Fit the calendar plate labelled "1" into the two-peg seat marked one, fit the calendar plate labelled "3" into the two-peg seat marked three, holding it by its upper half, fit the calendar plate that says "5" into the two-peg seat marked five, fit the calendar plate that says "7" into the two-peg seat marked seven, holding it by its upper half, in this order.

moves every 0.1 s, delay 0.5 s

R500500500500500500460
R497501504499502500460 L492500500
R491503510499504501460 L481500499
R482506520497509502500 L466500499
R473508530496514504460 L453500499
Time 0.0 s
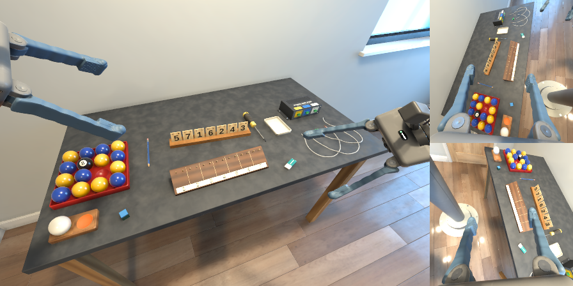C544 R555583319427568513479461590124e637596260 L453543322548567556539541418124e363559285

R466510538495518505468e476519530 L447500499e475512445
R461511543494520505500e471522534 L445500498e478510445
R460512546494521505500e467521536 L453500498
R459513547494521505500e465520536 L463500499
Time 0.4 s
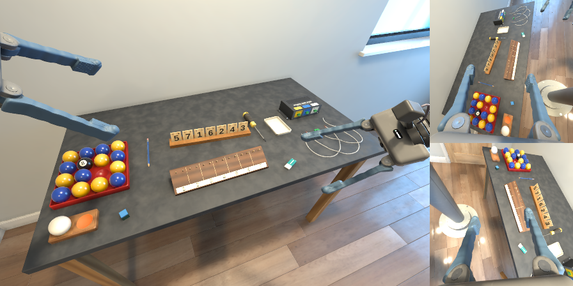C544 R553584321427567514482462591095e637596261 L449543322548567556539541418124e361559282

R459513547494521505500e463518534 L477500499
R459513547494522505500e460517533
R460513546494522505500e458516531
R460513546495522505500e459512530
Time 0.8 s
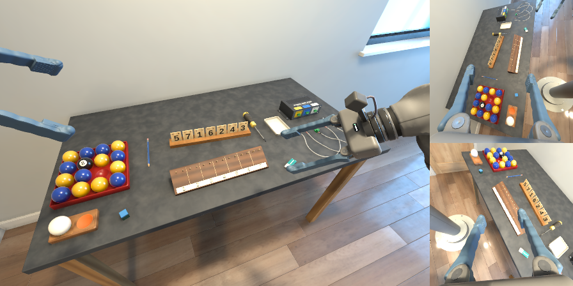C544 R541587334428565525504468595068e629602270 L431543321549567556539541417124e353564264

R460513547495522505500e466503529
R459513547494522506500e474493530
R460513546494522506500e478485531
R461513546494522506500e478481532
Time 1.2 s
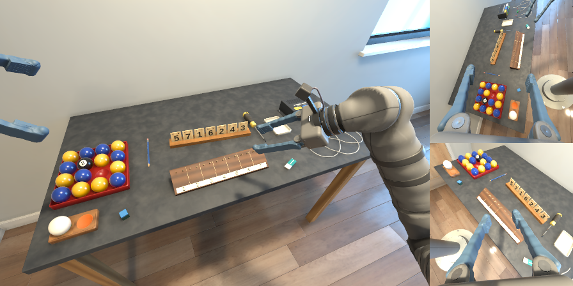C544 R527592351432563537529477593052e616608283 L424543321548567556539541418124e350565255

R461514546494522505500e475479533
R461514547494522505500e472476534
R460515546494522505500e473466536
R461515546495522506500e474456538
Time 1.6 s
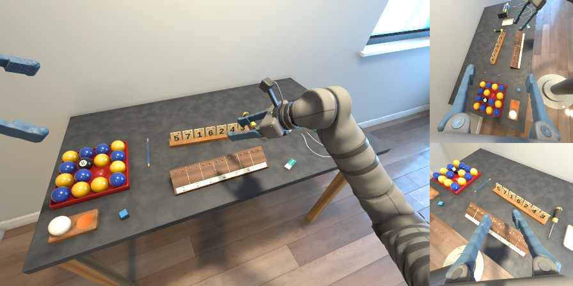C544 R512597367440563549554487583052e604609294 L424543321548567556539541418124e350565254

R462516546495522506500e470451537
R463517546494521506500e461454533
R464519546494521505500e451462528
R465522545494521505500e444468523
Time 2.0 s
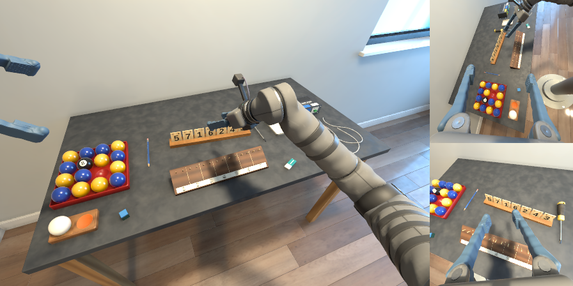C544 R498602383450564558574497567052e595602306 L424543321548567556539541418124e350565254

R470525539495519505500e446475516
R478528531496515504500e456481510
R488526521497510502500e470488505 L500500500
R494521513e483494502
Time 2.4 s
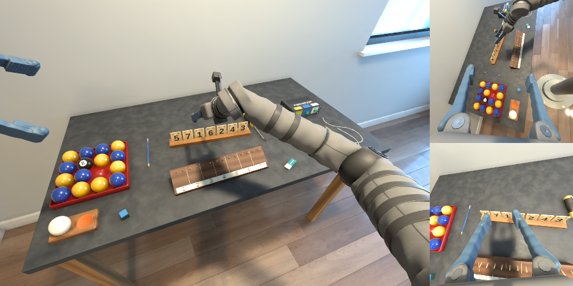C544 R484608399462566565589506546052e583586319 L424543321548567556539541418124e350565254

R498513507e493498501
Re499500500
hold
hold
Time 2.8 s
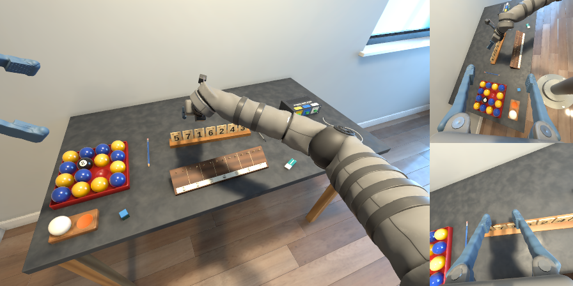C544 R473616412473569568596513525052e565576325 L424543321548567556539541418124e350565254

R502505502
R504509504e503500500
R504516504501499501500e503499500
R502519503e502498500
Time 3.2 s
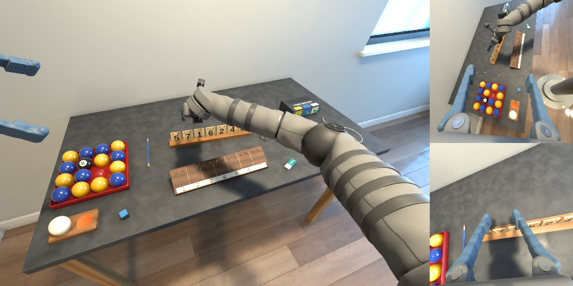C544 R472621415474569568596514523052e560575326 L423543321548567556539541418124e350565254

R501520501e501499500
R501516500e499499500
R500514500e498500500
R500513499e498500500
R501509497e501498501
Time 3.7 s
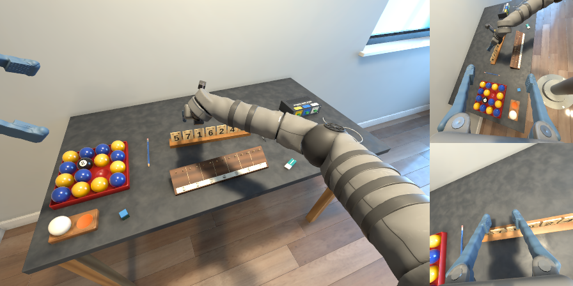C544 R473624416474569568596514523052e561575326 L423543321548567556539541418124e350565254

R502505493e505495501
R502501492
R502500493
R501500495
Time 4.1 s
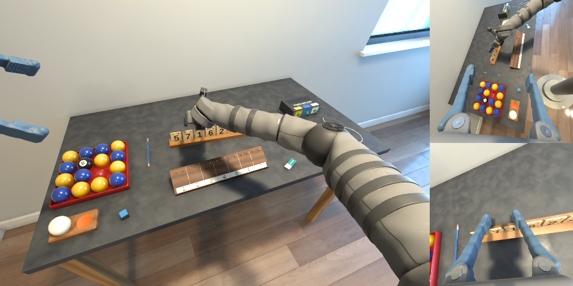C544 R474629416473568568596514523052e561574326 L424543321548567556539541418124e350565254

hold
hold
hold
R500496500
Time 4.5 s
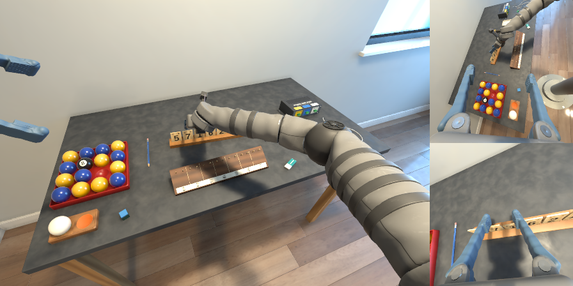C544 R474632414473568568596514524052e562573326 L423543321548567556539541418124e350565254

R501492500500500499500
R506492496501500492500e498478504
R512497491503500486500e495467506
R516505488503500487500e499469505
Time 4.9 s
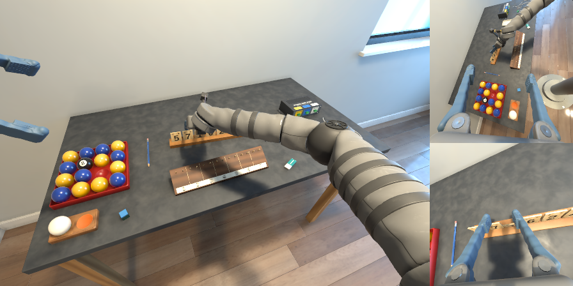C544 R474632413473568568596514524052e563573326 L423543321548567556539541418124e350565254

R517514487e506485502
R513520491
R506522496
R501518500
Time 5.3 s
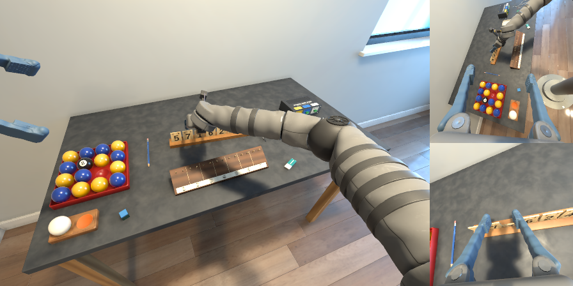C544 R475630412476569569597509524052e563571327 L424543321548567556539541418124e350565254

R500511502
R500505502
hold
hold
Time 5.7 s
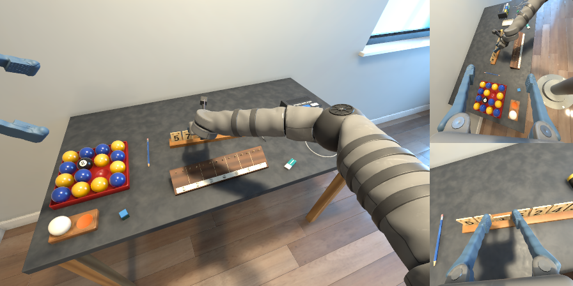C544 R480635408483569570597500524052e564564328 L423543321548567556539541418124e350565254

hold
R499500500500500500489
hold
hold
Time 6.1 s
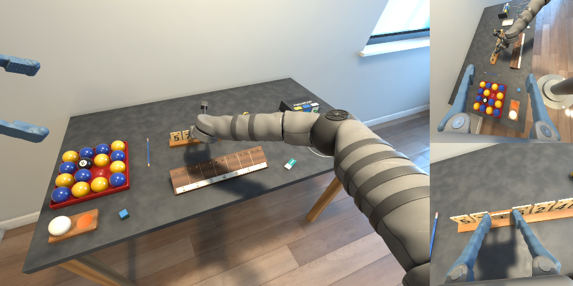C544 R481639409483569570597500524052e563567327 L423543321548567556539541418124e350565254

hold
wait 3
R500500500500500500496
hold
hold
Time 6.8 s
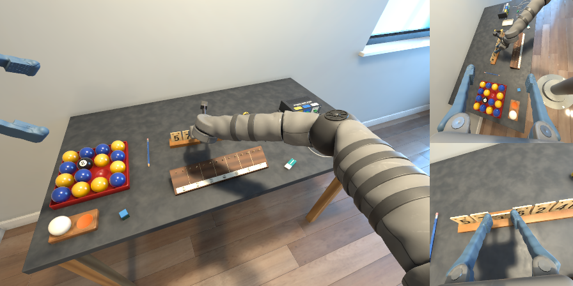C544 R481639409483569570597500524044e563567327 L423543321548567556539541418124e350565254

R501493500
R501485499
R501472498498500499500
R501462495495499498500
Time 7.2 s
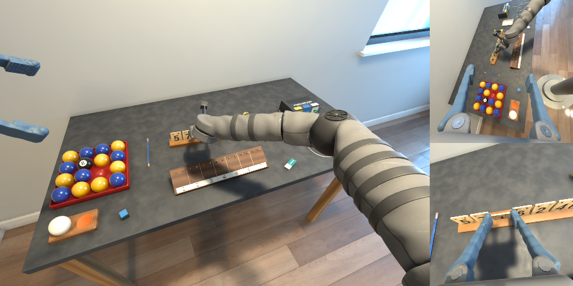C544 R481639409483569570597500524044e563567327 L423543321548567556539541418124e350565254

R502455488488499497500
R501456478483498495500
R495468463479497494500
R487482451477497493500
R481493444477497493500
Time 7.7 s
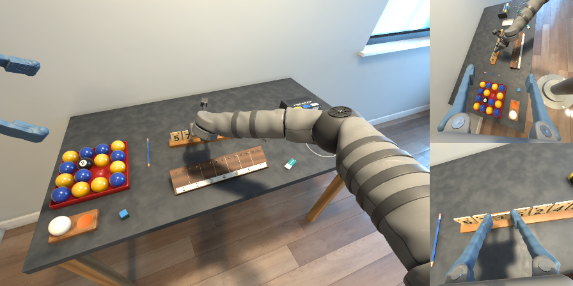C544 R481636409483569570597500524044e564564328 L423543321548567556539541418124e350565254

R477496443477497493500
R474497443477497493500
R474497443476497493500
R475500442477497493500
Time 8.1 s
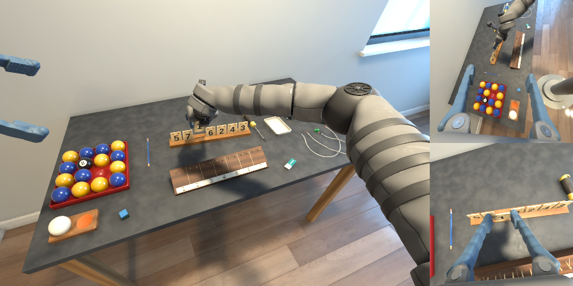C544 R481621404485579560597499525044e564551328 L423543321548567556539541418124e350565254

R479504442477497494500
R486514443479498494500
R494523448481498495500
R502533458487499496500
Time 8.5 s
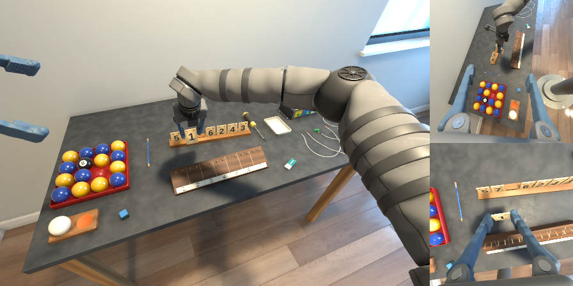C544 R474617382491594533595499530044e556544328 L424543321548567556539541418124e350565254

R506536470
R504532485
R501523496
R499515502
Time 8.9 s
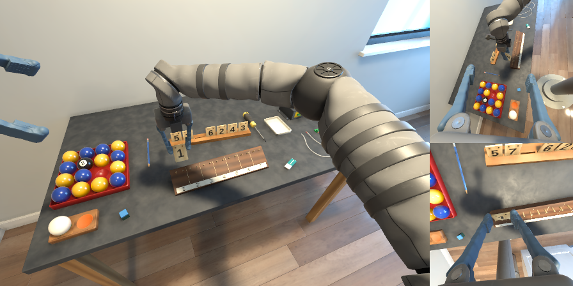C544 R467619362498600507594500533044e545543327 L423543321548567556539541418124e350565254

R499508503
R500504502
hold
hold
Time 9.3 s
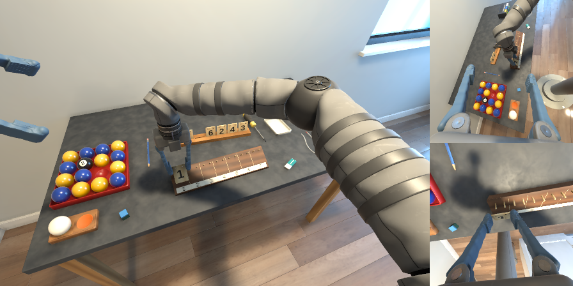C544 R467630350502600495594500534044e544549327 L424543321548567556539541418124e350565254

hold
R500502501
R499503502
R499503502500499500500
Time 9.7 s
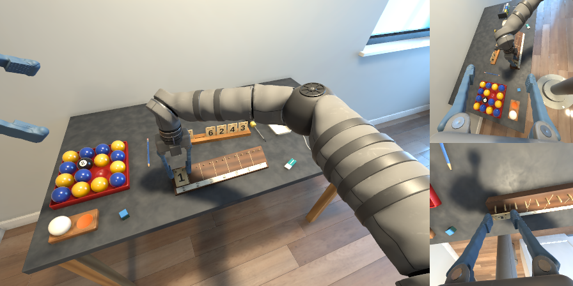C544 R467634351502600495594500534044e544552327 L424543321548567556539541418124e350565254

R499503502
R499503502
R499503502
hold
hold
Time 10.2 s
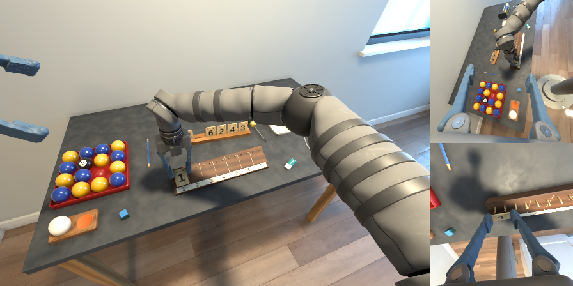C544 R467635351502600495594500534044e543552327 L423543321548567556539541418124e350565254

hold
R500500500500500500510
R500500500500500500504
hold
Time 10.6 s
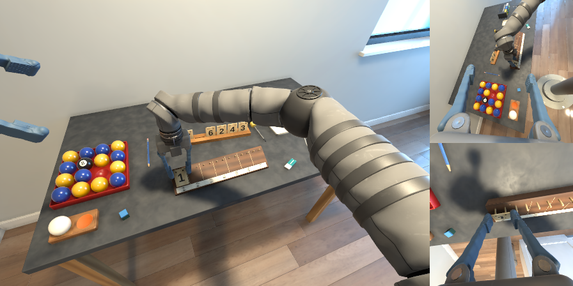C544 R467636352502600495594500535044e543553327 L423543321548567556539541418124e350565254

hold
hold
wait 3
R501493498
R502486496
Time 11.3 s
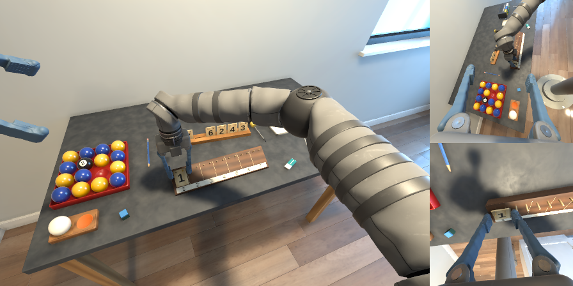C544 R467636352502600495594500535048e543553327 L423543321548567556539541418124e350565254

R503475498501501501500
R506470504503501501500
R518475520507501502500
R532484536511501503500
R542493547514502504500
R546497550515502505500
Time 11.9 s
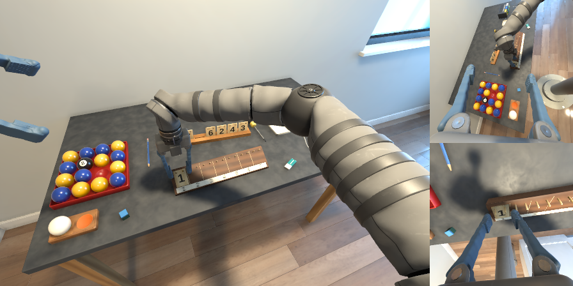C544 R467634351502600496594500535048e543552327 L423543321548567556539541418124e350565254

R546500550515502505500
R547501550515502504500
R547501550515502504500
R546501550516502504500
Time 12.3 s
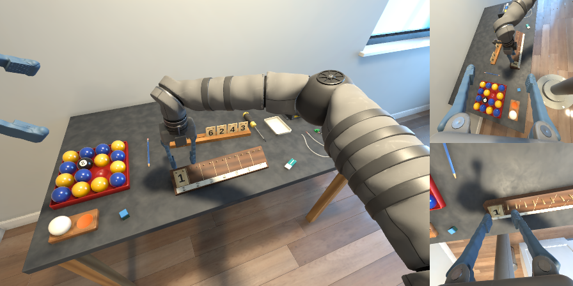C544 R471626355500600501594500534048e551546328 L423543321548567556539541418124e350565254

R546501550516502504500
R546501550516502504500
R546501550515502505500
R547502550515502505500
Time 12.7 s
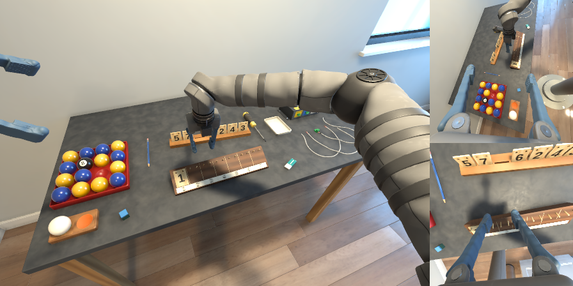C544 R489625375494598521595500531048e568546328 L424543321548567556539541418124e350565254

R547502550516502505500
R546503551516502504500
R545504551516502504500
R543505550515502504500
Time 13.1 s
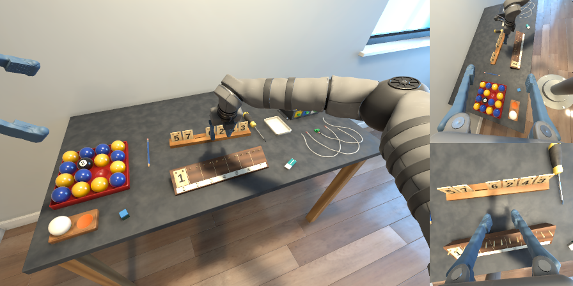C544 R505625393489591539596499529048e582549326 L423543321548567556539541418124e350565254

R534507544513502504500
R523509536511502503500
R511510525507501502500
R503509515
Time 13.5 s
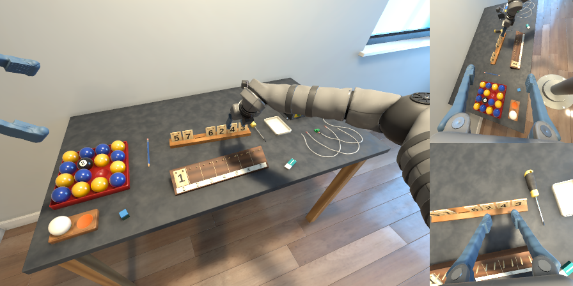C544 R521626411485582555596500526048e593555322 L424543321548567556539541418124e350565254

R499506507
hold
hold
hold
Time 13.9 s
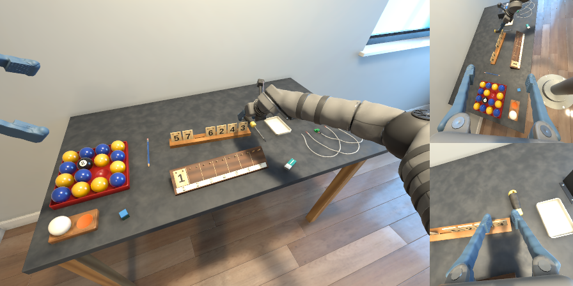C544 R533628426483573566597500524048e596563320 L423543321548567556539541418124e350565254

R500505500501500500505
R500509500
R501509497
R501505494
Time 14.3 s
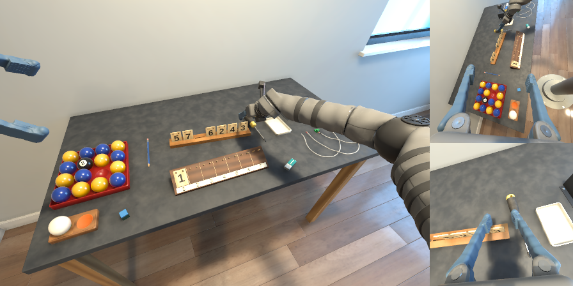C544 R534631431483570570597500524048e595566320 L424543321548567556539541418124e350565254

R502501492
R502500492
hold
hold
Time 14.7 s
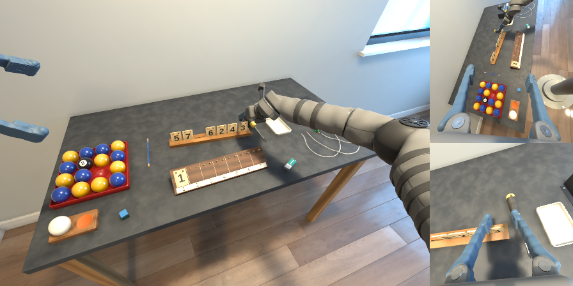C544 R534633431483569570597500524048e595567320 L423543321548567556539541418124e350565254

hold
hold
R500495500
R500492499
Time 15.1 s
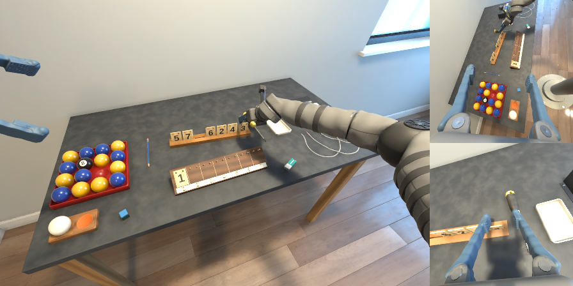C544 R535633428483569570597500524053e597567319 L423543321548567556539541418124e350565254

R497492494
R493497486e505494498
R490504481
R490510481
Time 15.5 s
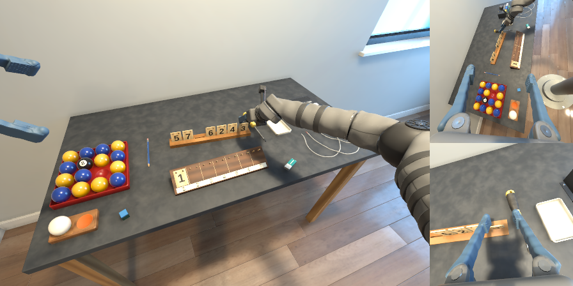C544 R535633428483569570597500524053e597567319 L423543321548567556539541418124e350565254

R493516487
R496520493
R498517499
R499511502
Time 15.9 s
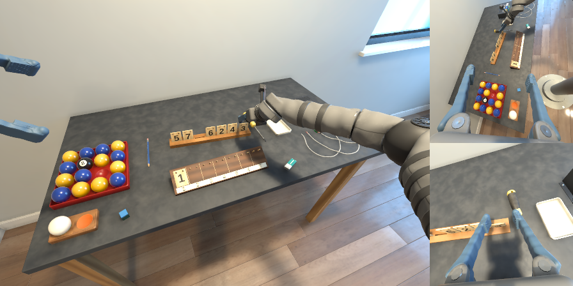C544 R534631425483569570597500524053e598566319 L423543321548567556539541418124e350565254

hold
hold
hold
R500500501500500500488
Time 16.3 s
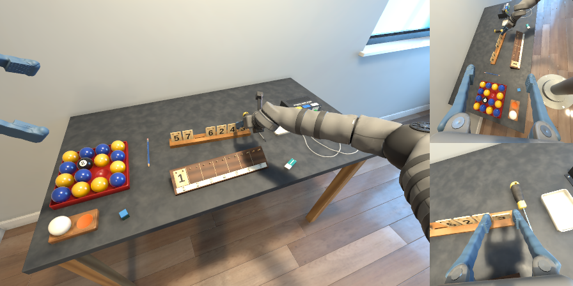C544 R531636421483569570597500524053e599568318 L423543321548567556539541418124e350565254

hold
R500500500
hold
hold
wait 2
